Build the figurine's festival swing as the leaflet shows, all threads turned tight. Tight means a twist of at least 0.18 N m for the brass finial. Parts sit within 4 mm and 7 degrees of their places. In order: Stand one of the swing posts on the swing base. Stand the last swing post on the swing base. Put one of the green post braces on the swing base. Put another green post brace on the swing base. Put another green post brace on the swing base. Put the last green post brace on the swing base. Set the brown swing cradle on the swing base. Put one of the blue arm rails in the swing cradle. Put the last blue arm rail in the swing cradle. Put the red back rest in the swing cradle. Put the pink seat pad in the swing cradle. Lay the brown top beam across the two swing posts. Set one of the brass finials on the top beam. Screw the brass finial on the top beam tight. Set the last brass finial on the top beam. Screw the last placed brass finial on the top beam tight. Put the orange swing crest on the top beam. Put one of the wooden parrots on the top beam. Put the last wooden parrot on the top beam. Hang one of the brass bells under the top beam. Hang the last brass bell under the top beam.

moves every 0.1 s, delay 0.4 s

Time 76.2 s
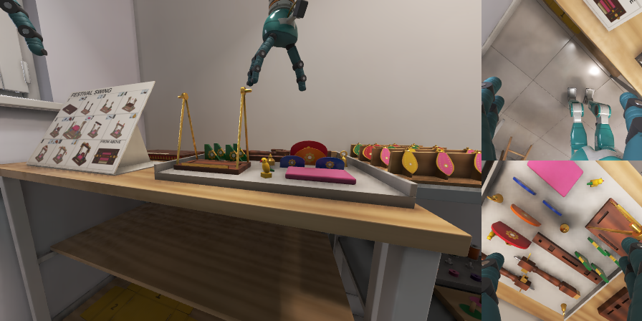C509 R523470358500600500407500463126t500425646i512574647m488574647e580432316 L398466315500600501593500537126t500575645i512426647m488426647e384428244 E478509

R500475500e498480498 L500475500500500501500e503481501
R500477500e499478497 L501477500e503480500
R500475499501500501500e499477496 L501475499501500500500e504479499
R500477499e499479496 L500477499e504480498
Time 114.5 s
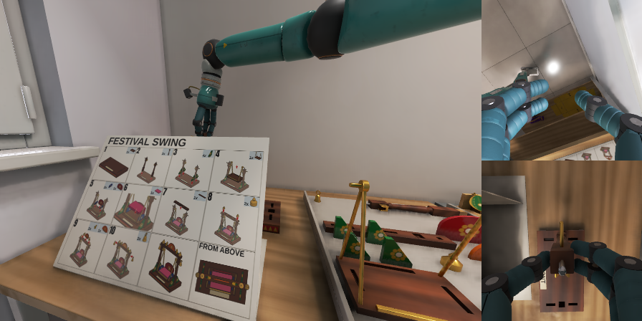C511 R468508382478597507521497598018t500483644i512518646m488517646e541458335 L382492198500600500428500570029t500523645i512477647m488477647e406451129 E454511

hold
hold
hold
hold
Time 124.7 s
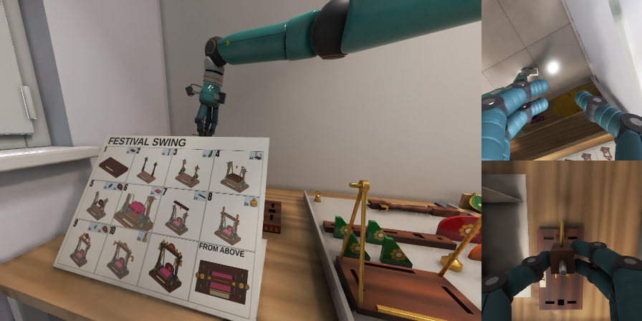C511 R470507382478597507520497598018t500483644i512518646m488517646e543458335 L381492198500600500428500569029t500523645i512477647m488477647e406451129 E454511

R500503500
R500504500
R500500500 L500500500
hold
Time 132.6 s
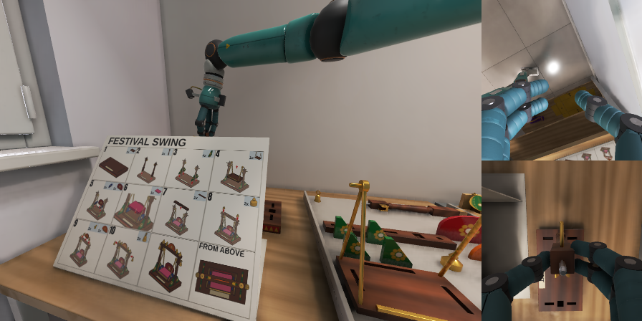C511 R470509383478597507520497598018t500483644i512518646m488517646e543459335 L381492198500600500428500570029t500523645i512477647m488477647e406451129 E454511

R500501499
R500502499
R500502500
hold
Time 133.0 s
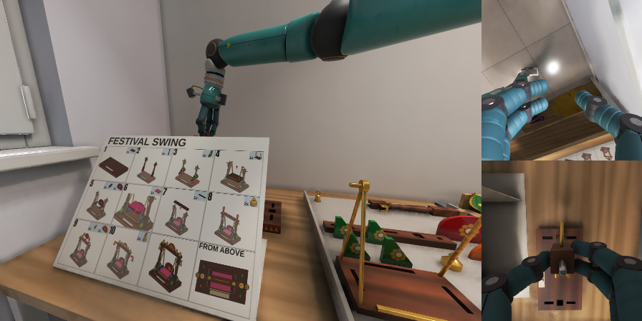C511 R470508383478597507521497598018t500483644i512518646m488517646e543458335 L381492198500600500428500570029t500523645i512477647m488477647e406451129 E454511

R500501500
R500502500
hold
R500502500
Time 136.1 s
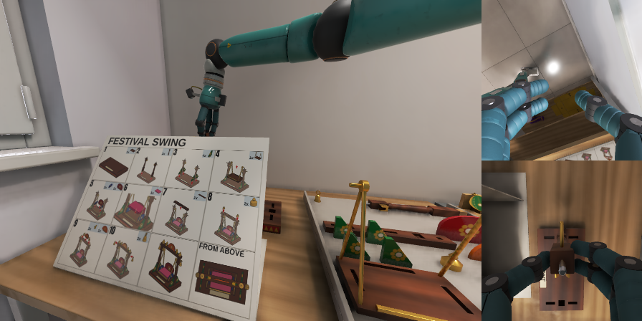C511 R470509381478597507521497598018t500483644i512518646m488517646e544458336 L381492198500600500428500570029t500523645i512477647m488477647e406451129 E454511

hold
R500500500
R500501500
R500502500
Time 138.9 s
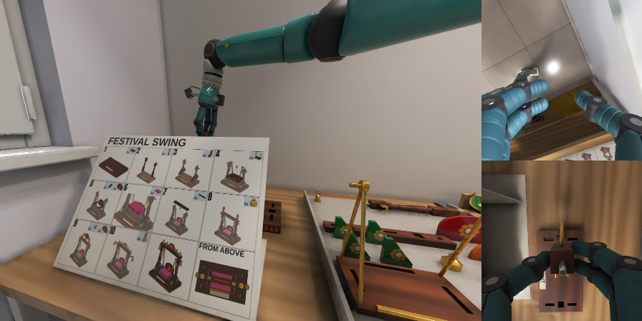C511 R469509382478597507520497598018t500483644i512518646m488517646e542459335 L381492198500600500428500569029t500523645i512477647m488477647e406451129 E454511

hold
R501500500
R501500501
R500499502
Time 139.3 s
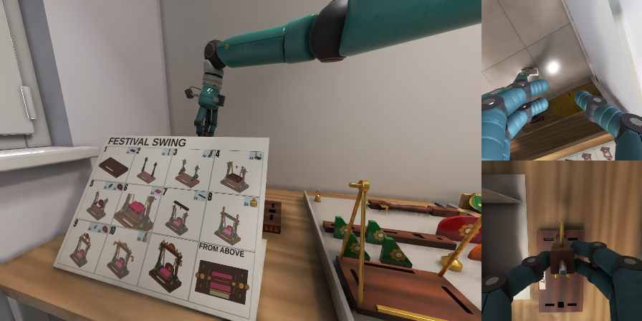C511 R469509382478597507520497598018t500483644i512518646m488517646e542459335 L381492198500600500428500569029t500523645i512477647m488477647e406452129 E454511

R501498502
hold
R500499500
R499501499
hold
R500501500
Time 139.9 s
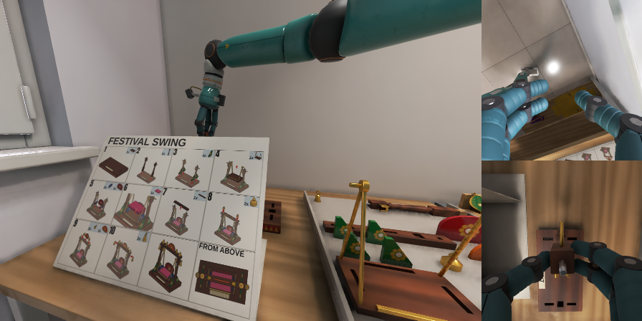C511 R469509383478597507520497598018t500483644i512518646m488517646e542459335 L381492198500600500428500570029t500523645i512477647m488477647e406451129 E454511

R501501500
R501502500
hold
hold
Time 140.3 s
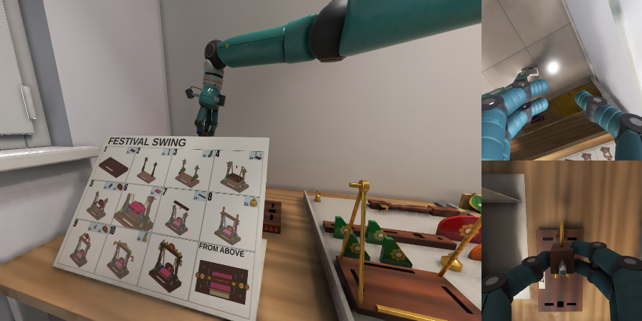C511 R469509383478597507520497598018t500483644i512518646m488517646e542459335 L381492198500600500428500570029t500523645i512477647m488477647e406451129 E454511

R501501501
R502500501
hold
R501498500
R501498500
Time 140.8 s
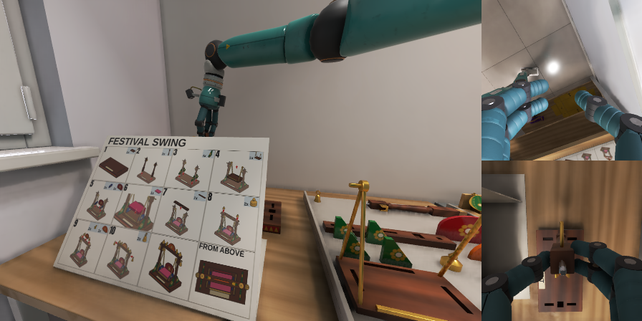C511 R469509383478597507520497598018t500483644i512518646m488517646e542459336 L381492198500600500428500569029t500523645i512477647m488477647e406451129 E454511

R501498499
R500498498
hold
R500500499
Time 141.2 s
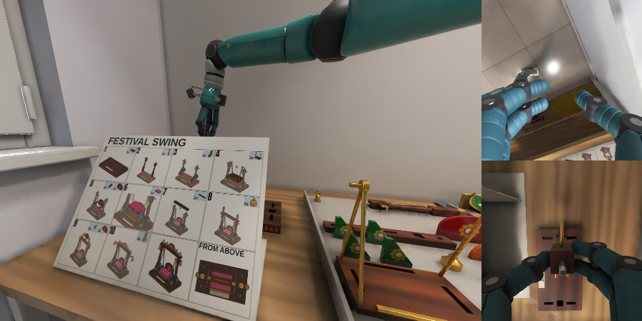C511 R470509383478597507520497598018t500483644i512518646m488517646e543459335 L381492198500600500428500570029t500523645i512477647m488477647e406451129 E454511

hold
R500501500
R500502500
R500502500
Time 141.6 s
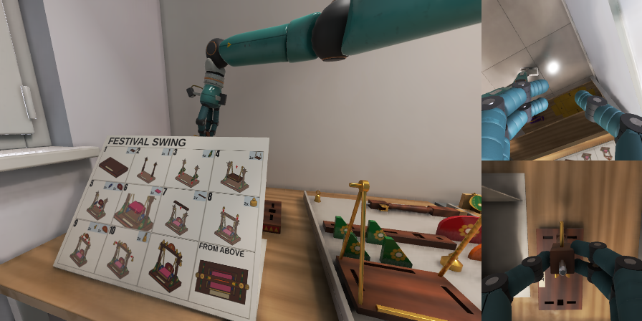C511 R470508382478597507521497598018t500483644i512518646m488517646e543458335 L381492198500600500428500570029t500523645i512477647m488477647e406451129 E454511

hold
R500501500
R500502500
hold
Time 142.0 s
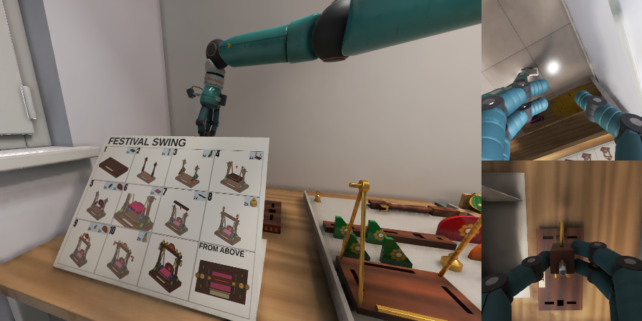C511 R470509382478597507520497598018t500483644i512518646m488517646e543459336 L381492198500600500428500569029t500523645i512477647m488477647e406451129 E454511

hold
R501502501
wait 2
R500500500
R500499500
R501498499
R502498498
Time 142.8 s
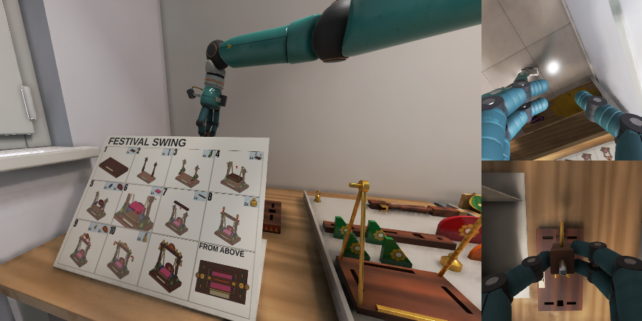C511 R470509382478597507520497598018t500483644i512518646m488517646e544459336 L381492198500600500428500569029t500523645i512477647m488477647e406451129 E454511

R501500498
R501503499
R500505499
R500505500
R500506500
R500506500
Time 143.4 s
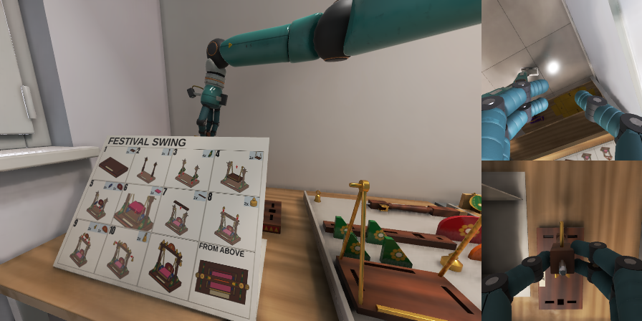C511 R471509382478597507520497598018t500483644i512518646m488517646e544459336 L381492198500600500428500570029t500523645i512477647m488477647e406451129 E454511

R500505500
R500505500
R501506500
R501506500
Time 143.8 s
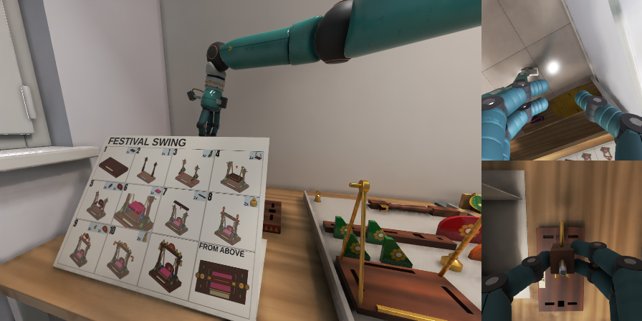C511 R471511382478597507520497598018t500483644i512518646m488517646e545460336 L381492198500600500428500570029t500523645i512477647m488477647e406451129 E454511

R500505500
R500505500
hold
hold
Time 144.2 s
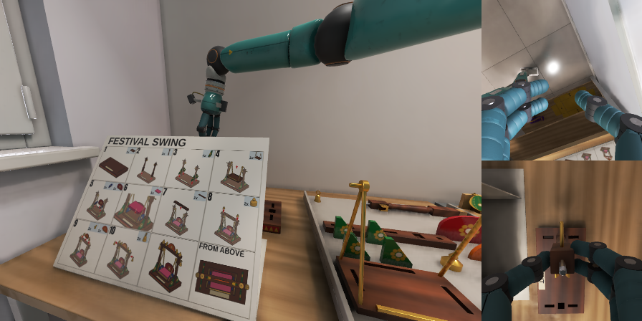C511 R471513382478597507520497598018t500483644i512518646m488517646e545461336 L381492198500600500428500569029t500523645i512477647m488477647e406451129 E454511

hold
R500500501500500500500
hold
hold
hold
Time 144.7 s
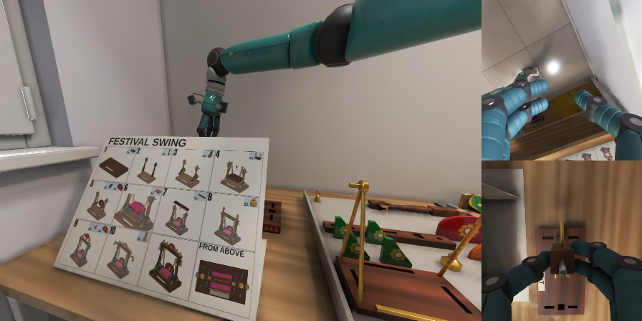C511 R471514382478597508521497598018t500483644i512518646m488517646e545461336 L381492198500600500428500569029t500523645i512477647m488477647e406452129 E454511

hold
R500502500t500515495i500487496m500488496
R500504500t500503499i500498499m500498499
R501505500500500499500t500499500i500501500m500501500
R501505500t500498500i500502500m500502500
Rt500497500i500503500m500503500
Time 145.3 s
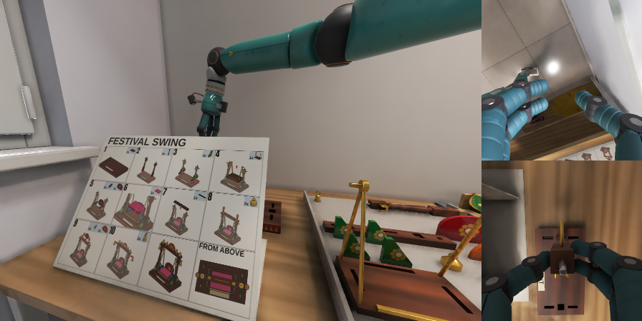C511 R471514382478597508521497598018t500483644i512518646m488517646e545461336 L381492198500600500428500570029t500523645i512477647m488477647e406451129 E454511

Rt500494500i500506500m500506500
Rt500492500i500506500m500507500
Rt500494500
Rt500497501
hold
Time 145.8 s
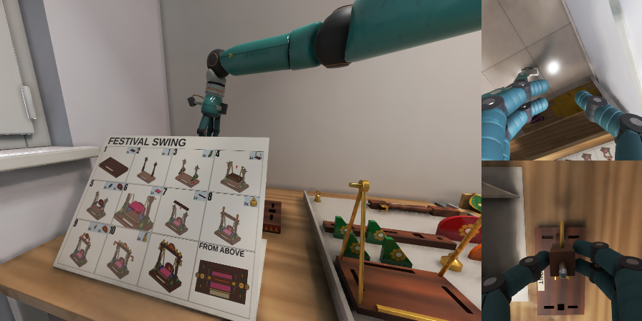C511 R471515382479597508521497598024t500480645i512521647m488520646e545461336 L381492198500600500428500570029t500523645i512477647m488477647e406451129 E454511

hold
Rm500500501
R500497500
R500488500
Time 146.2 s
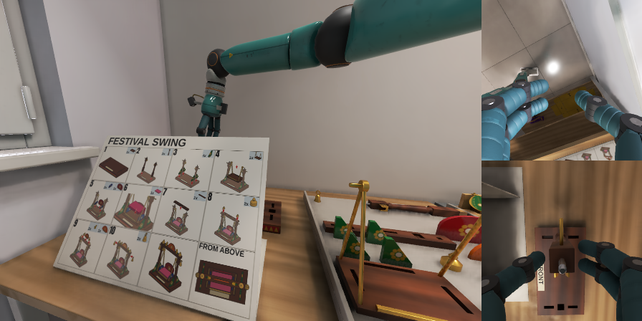C511 R471515382478597508521497598037t500472645i512526647m488526646e545461336 L381492198500600500428500570029t500523645i512477647m488477647e406451129 E454511

R500478500
R501472500
R508475499499504500500
R524488498497512500500
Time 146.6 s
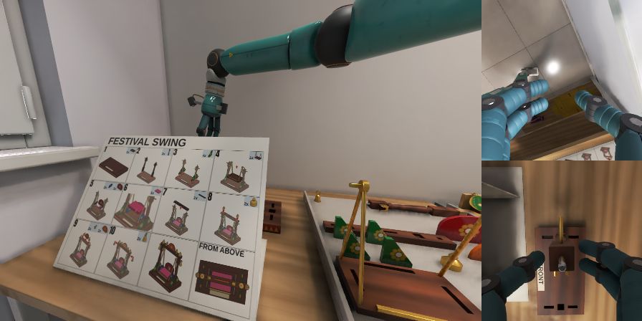C511 R471514382478597508521497598037t500472646i512527647m488527647e545461336 L381492198500600500428500569029t500523645i512477647m488477647e406451129 E454511

R539501497496519500500
R548510496495524500500
R552514495495526500500
R553516495495526500500
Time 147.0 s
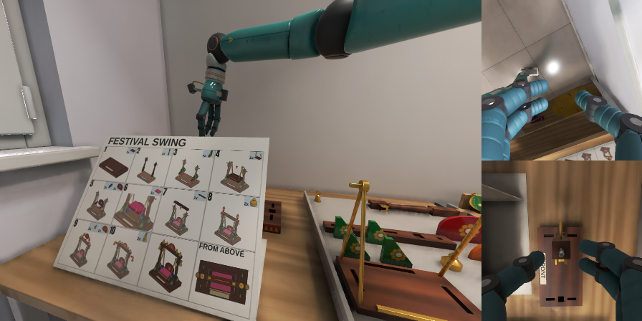C511 R472504382478597508523497597037t500472646i512527647m488527647e545457335 L381492198500600500428500569029t500523645i512477647m488477647e406451129 E454511

R553515496494526500500
R553515496494527500500
R553516496494527500500
R553516495494526500500
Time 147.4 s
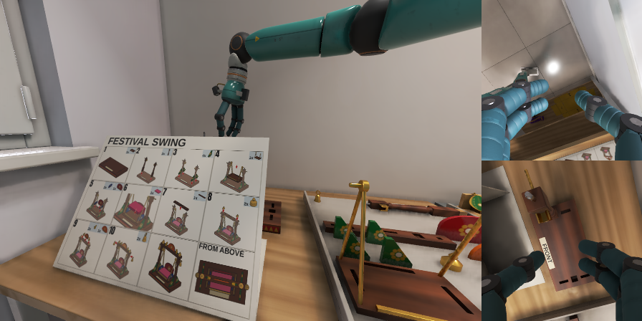C511 R491507380481598509553503585037t500472646i512527647m488527647e564456334 L381492198500600500428500570029t500523645i512477647m488477647e406451129 E454511

R552515495495526500500
R552515496495526500500
R553515496494526500500
R553515496494527500500
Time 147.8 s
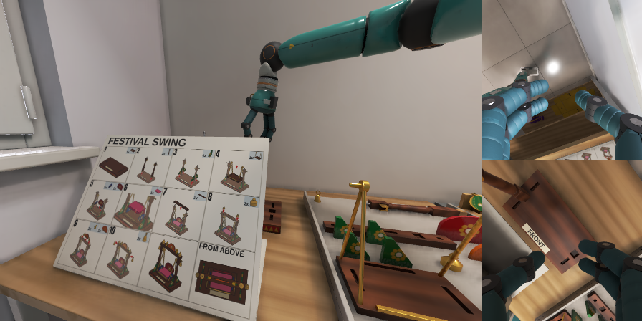C511 R514513378484598508582509557037t500472646i512527647m488527647e583456329 L381492198500600500428500570029t500523645i512477647m488477647e406451129 E454511

R553515496495527499500
R553515496495526499500
R553515495495526500500
R552515496496526500500e518497480
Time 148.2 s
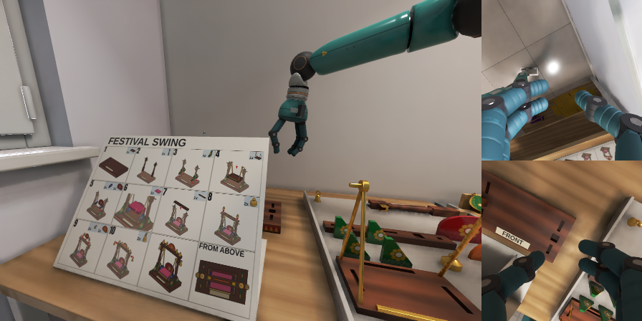C511 R537520376486599506597512521037t500472646i512527647m488527647e597454320 L381492198500600500428500569029t500523645i512477647m488477647e406451129 E454511

R552515496497526499500
R552515496497527499500
R554515496498527499500
R553515496498527499500
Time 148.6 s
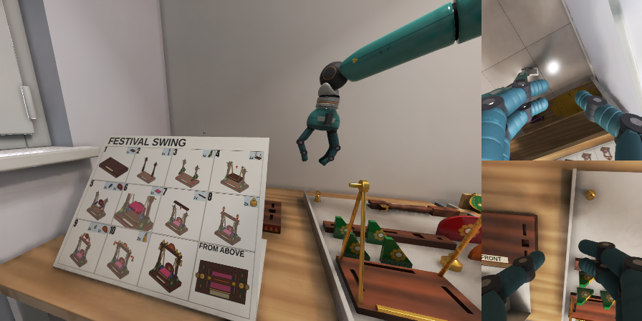C511 R560526373489599504597512481037t500472646i512527647m488527647e607451311 L381492198500600500428500569029t500523645i512477647m488477647e406451129 E454511

R553515495498527499500
R553515495498526498500
R553515496498526498500
R552516496498527499500e503504499
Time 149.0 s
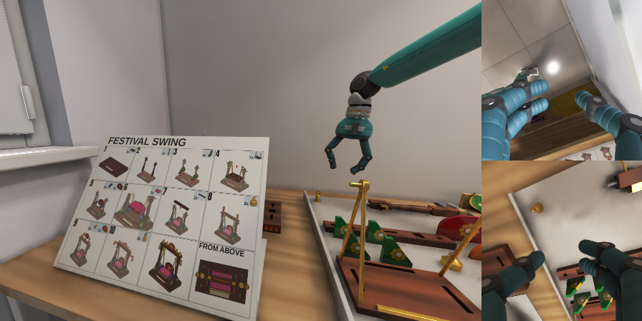C511 R582532372491600504582510444037t500472646i512527647m488527647e613449304 L381492198500600500428500570029t500523645i512477647m488477647e406451129 E454511

R552516496498527499500
R552515496498526499500
R553515496497526499500
R553515496497527499500
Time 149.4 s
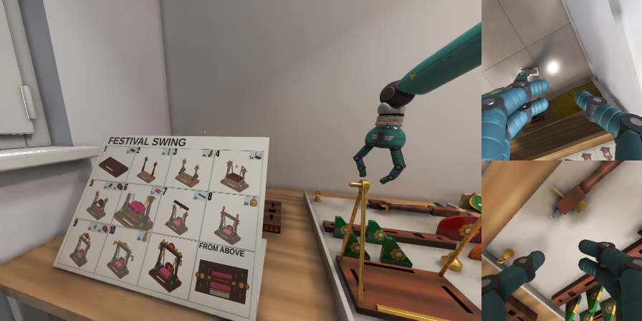C511 R605539369494600504554506416037t500472646i512527647m488527647e614448300 L381492198500600500428500570029t500523645i512477647m488477647e406451129 E454511

R551515496498526498500
R546513496499523498500
R540511496499520499500
R531509498499515499500
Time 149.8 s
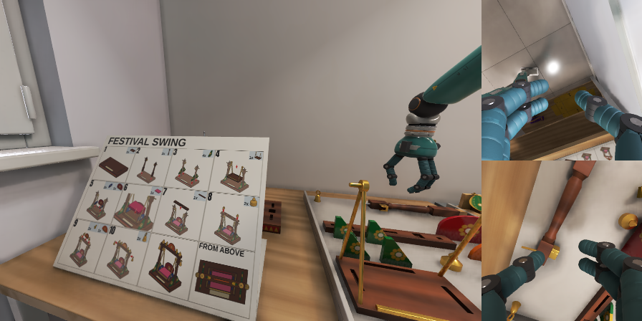C511 R628545367496600502518503402037t500472646i512527647m488527647e614451303 L381492198500600500428500570029t500523645i512477647m488477647e406451129 E454511

R521507500499511499500e490520515
R511504500
R505502498500503500500
hold
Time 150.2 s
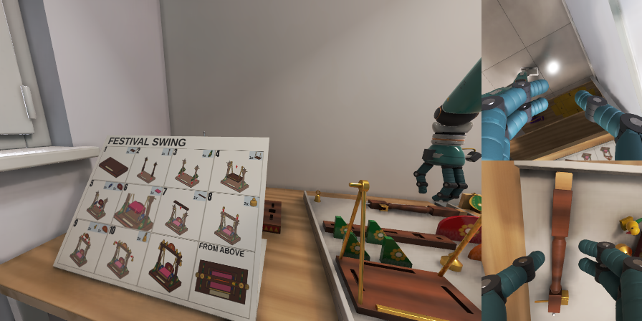C511 R648551365498600500483500402037t500472646i512527647m488527647e608458312 L381492198500600500428500569029t500523645i512477647m488477647e406451129 E454511

hold
R500508500
R500517499500499499500
R500521498
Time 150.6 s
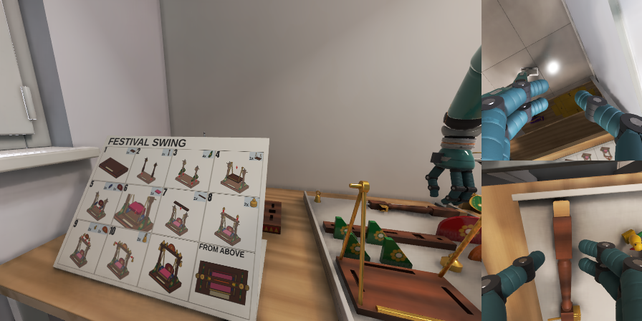C511 R653553365499600500473500404037t500472646i512527647m488527647e606464317 L381492198500600500428500569029t500523645i512477647m488477647e406452129 E454511

R500520499e500513502
R500516500e502512501 Le501498501
R501511499
R500507499
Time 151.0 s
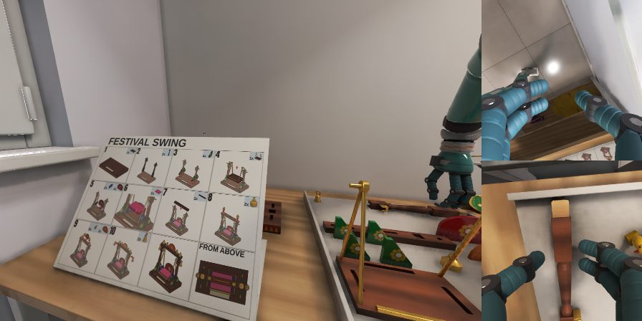C511 R653556365500600500473500404037t500472646i512527647m488527647e605466318 L381492198500600500428500569029t500523645i512477647m488477647e406452129 E454511

hold
hold
Rt500505500i500496500m500495500
Rt500512500i500488500m500487500
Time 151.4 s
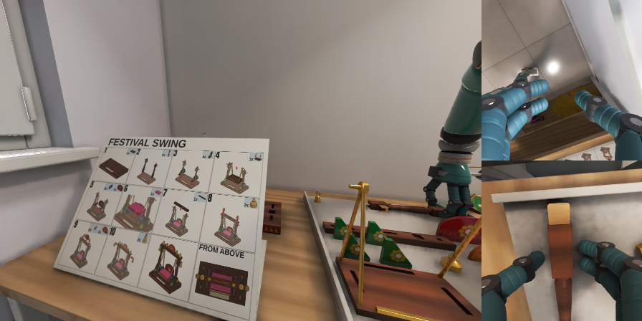C511 R654563364501600500474500403037t500472646i512527647m488527647e605471319 L381493198500600499428501570029t500523645i512477647m488477647e406451130 E454511

Rt500512500i500488500m500487500
Rt500505500i500495500m500498500
Rt500507497i500496498m500495497
R500500500t500517492i500489495m500487494
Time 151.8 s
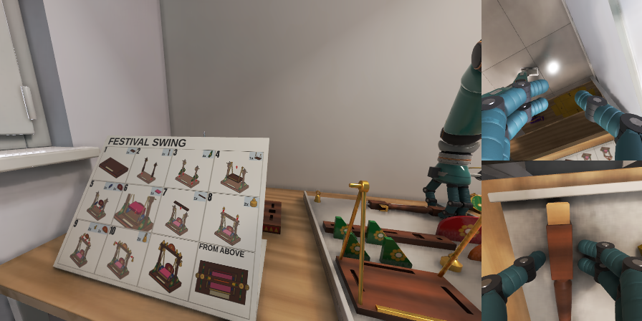C511 R653563364500600500474500404033t500475646i512525647m488524647e605471319 L381492198500600500428500569029t500523645i512477647m488477647e406451129 E454511

Rt500525487i500481492m500479491
hold
Rt500524488i500480492m500478491
hold
hold
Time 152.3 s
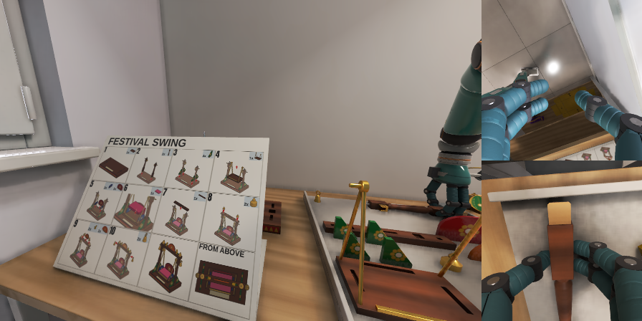C511 R653563364500600500474500404019t500482645i512518646m488518647e605471319 L381492198500600500428500570029t500523645i512477647m488477647e406451129 E454511

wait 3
R500492500
R500485500
R501480500
R500479500
R500473500
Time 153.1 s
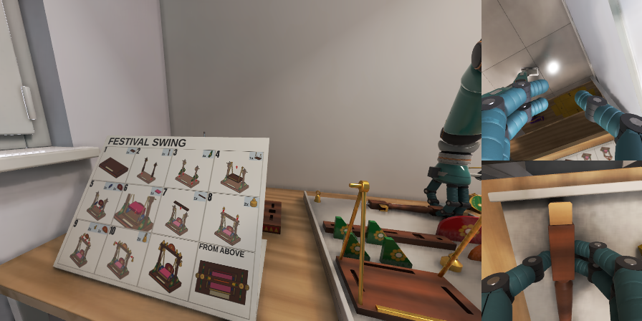C511 R653563364500600500474500404018t500483645i512518646m488518646e605471319 L381492198500600500428500570029t500523645i512477647m488477647e406451129 E454511

R500468500
R500470500
R499478499
R500488500
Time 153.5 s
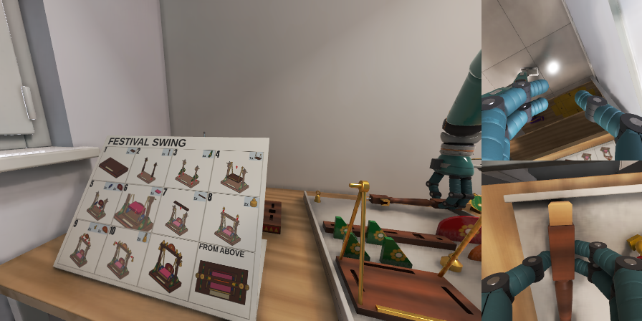C511 R654556365501600500474500404018t500483645i512518646m488518646e606465317 L381492198500600500428500570029t500523645i512477647m488477647e406451129 E454511

R500496500
hold
hold
hold
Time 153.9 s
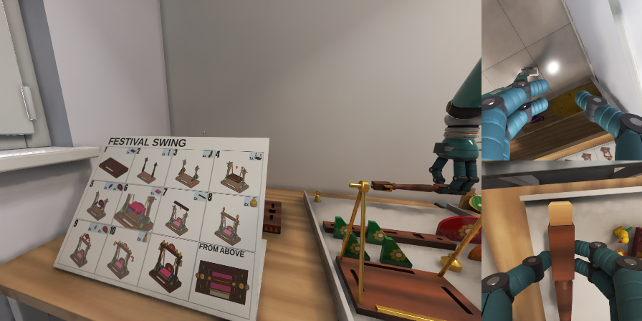C511 R653544364501600500474500404018t500483645i512518646m488518646e608457312 L381492198500600500428500569029t500523645i512477647m488477647e406451129 E454511

B500500493
B499499482
B498498468
B498498456
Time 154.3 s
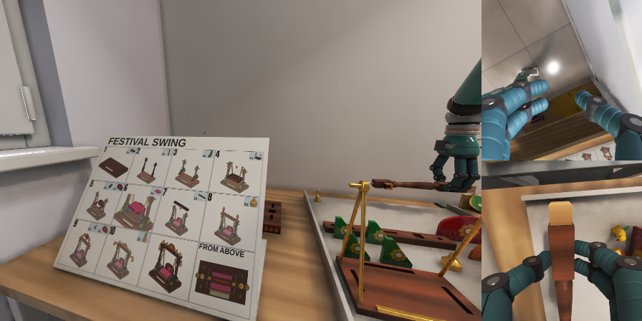C511 R653543364501600500474500404018t500483645i512518646m488518646e608457312 L381492198500600500428500570029t500523645i512477647m488477647e406451129 E454511

B497498445
B497497437
B497497430
B496497425
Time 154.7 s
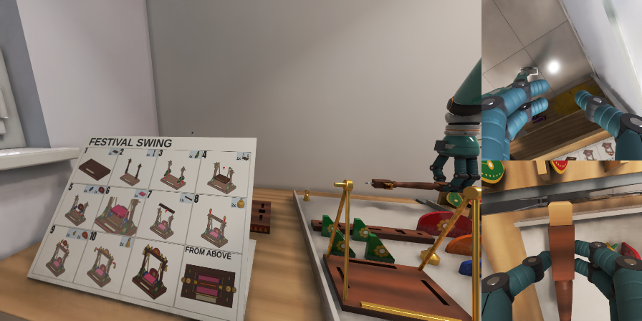C511 R654543364501600500474500404018t500483645i512518646m488518646e607457313 L381492198500600500428500570029t500523645i512477647m488477647e407451127 E454511

B496497423
B496497424
B497497427
B497497431
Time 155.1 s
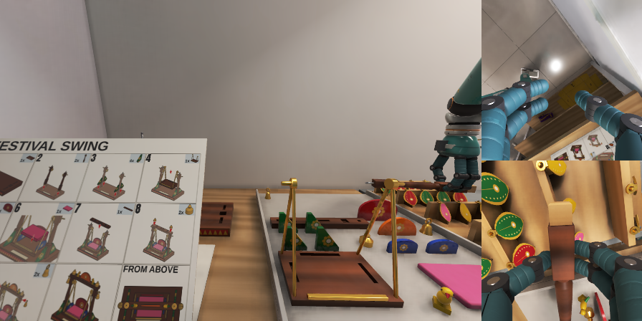C511 R654543364500600500474500404018t500483645i512518646m488518646e605457314 L381492198500600500428500570029t500523645i512477647m488477647e408451126 E454511

B497497439
B497498448
B498498460
B499499472
